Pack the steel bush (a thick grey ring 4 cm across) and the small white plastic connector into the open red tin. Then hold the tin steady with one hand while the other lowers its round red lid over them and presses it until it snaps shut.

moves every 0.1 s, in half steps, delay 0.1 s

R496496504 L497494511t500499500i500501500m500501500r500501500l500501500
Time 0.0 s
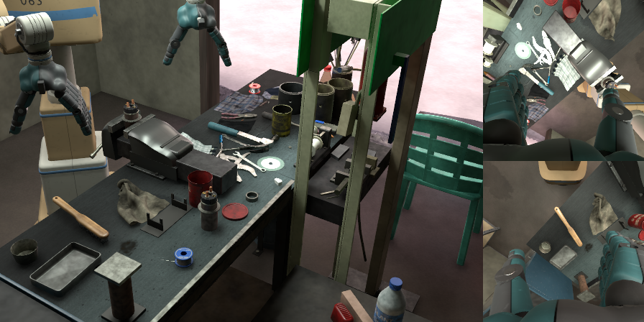C532 R374687591500600500597500525156t500404681i543593684m514593684r486593684l457593684e322646652 L466673684500600500403500476156t500597680i543407683m514407683r486407683l457407683e477591766

R499496504500502497500t500506500i500494500m500494500r500494500l500494500 L503496506497500500500t500494500i500506500m500506500r500506500l500506500
R503494503501504496500t500511500i500489500m500489500r500489500l500489500 L510498496t500488500i500512500m500512500r500512500l500512500
R509490503504508493500t500511500i500489500m500489500r500489500l500489500 L523502483492502500500t500488500i500512500m500512500r500512500l500512500
R518486501506512486500t500510499i500489500m500489500r500489500l500489500 L539512466487502502500t500490500i500511500m500511500r500511500l500511500
R524484501507518482500t500509499i500489500m500489500r500489500l500489500 L551516454487500502500t500490500i500511500m500511500r500511500l500511500
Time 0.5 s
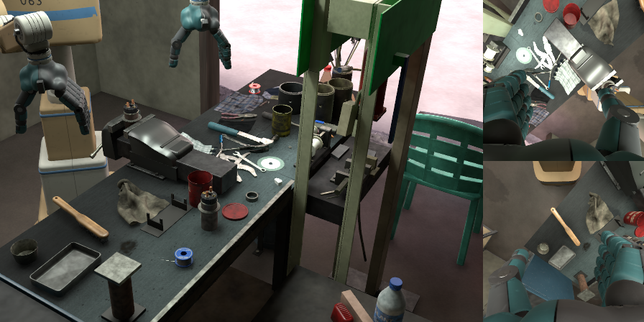C532 R376686591504600502598495520142t500414681i543582684m514582684r486582684l457582684e322645651 L470674680500600495403499477141t500586681i543419684m514419684r486419684l457419684e478598766

R527484501510520479500t500510499i500489499m500489499r500489499l500489499 L555518444487498499500t500490500i500511500m500511500r500511500l500511500
R527480501510520479500t500510499i500490499m500490499r500490499l500490499 L558520439489496497500t500490499i500511500m500511500r500511500l500511500
R527480501510522479500t500510500i500489500m500489500r500489500l500489500 L559524435490494499500t500491499i500511500m500511500r500511500l500511500
R527482501508522477500t500511500i500495500m500495500r500495500l500495500 L560526433493492499500t500491499i500511500m500511500r500511500l500511500
R525484503508520477500t500510500i500495500m500495500r500495500l500495500 L559526435496490499500t500490500i500511500m500511500r500511500l500511500
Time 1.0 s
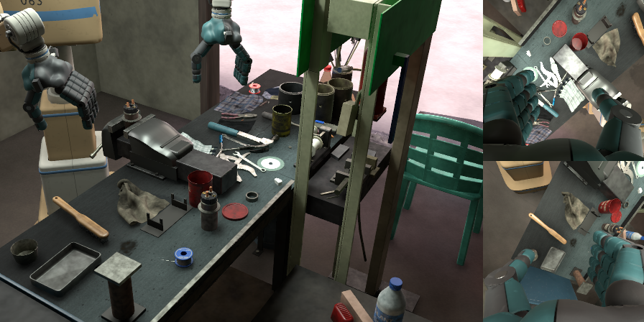C532 R385682590524597508597476499113t500427681i543566684m514566684r486566684l457566684e320643648 L487681663498599486404495474112t500572681i543435684m514435684r486435684l457435684e479630756

R527482504510520479500t500504500i500496500m500496500r500496500l500496500 L556524435499490496500t500489500i500511500m500511500r500511500l500511500
R530480504511520477500t500504500 L556524435500492494500t500489500i500511500m500511500r500511500l500511500
R530482504510520476500i500498500m500498500r500498500l500498500 L553524432503492494500t500489500i500511500m500511500r500511500l500511500
R528484503508522477500t500508500i500497500m500497500r500497500l500497500 L550524432507494493500t500489500i500512500m500512500r500512500l500512500
R530484504510522479500t500501500i500499500m500499500r500499500l500499500 L545518435510496490500t500489500i500511500m500511500r500511500l500511500
